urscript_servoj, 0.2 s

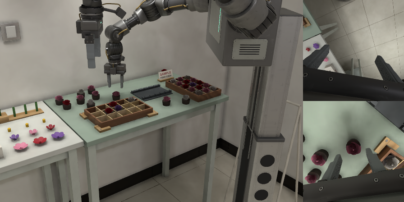R joints 77 40 -111 65 -60 3 37, 564 -421 85, 0 0 -100, -99 17 0, 58. L joints 130 30 -129 93 -72 33 146, 555 304 453, 0 0 -100, 0 100 0, 110. Torso joints 934. Base. Camera 400 1273 738, -2 -91 -40, -100 2 1
servoj([1.3399, 0.6900, -1.9311, 1.1258, -1.0389, 0.0503, 0.6524]) # right
rq_move(122) # right
servoj([2.2608, 0.5257, -2.2449, 1.6217, -1.2585, 0.5683, 2.5546]) # left
rq_move(0) # left
set_torso([0.934])
set_base([0.000, 0.000, 0.0000])

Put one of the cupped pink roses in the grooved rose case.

servoj([1.2844, 0.6521, -1.9378, 1.0421, -0.9931, 0.0638, 0.6214]) # right
rq_move(129) # right
servoj([2.2606, 0.5262, -2.2454, 1.6210, -1.2583, 0.5684, 2.5535]) # left
set_base([0.000, 0.000, 0.0004])
